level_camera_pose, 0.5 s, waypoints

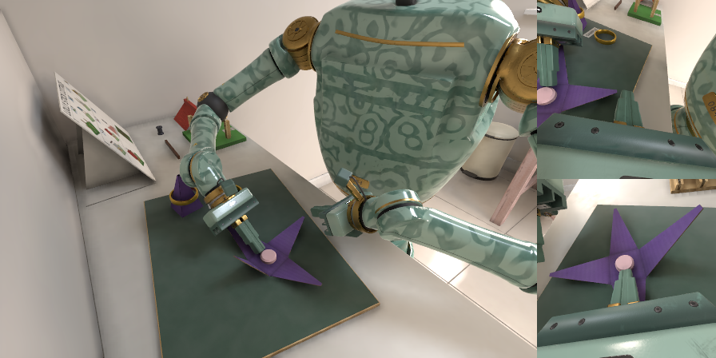R -37 478 426, 57 65 -50, -65 -1 -76, 0. L 99 442 495, -52 53 67, 79 1 61, 0. Camera 504, -2 58 82, 100 3 0
R491620356557565450435499424000 L525611374448553567579501561000

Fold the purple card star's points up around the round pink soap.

R491621357557566450435500424000 L524617374
